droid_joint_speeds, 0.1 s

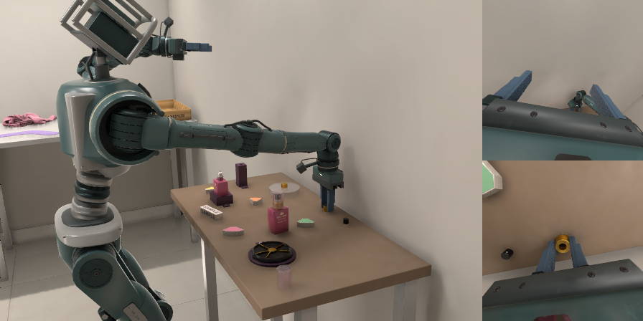R joints 77 1 -81 15 -102 80 -164, 645 -164 16, 0 0 -100, 3 100 0, 26. L joints 7 103 35 141 67 -40 -112, 403 204 501, 91 -40 -7, -40 -91 11, 110. Torso joints 422. Base. Camera -140 -1397 595, 36 89 -28, 92 -39 -4

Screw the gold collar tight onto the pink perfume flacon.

[0.12, 0.48, -0.03, 1.12, 0.00, 0.30, 0.20, 1.00, 0.02, -0.03, 0.00, 0.00, 0.02, -0.01, -0.03, 0.00, -0.001, 0.000, 0.000, 0.00]
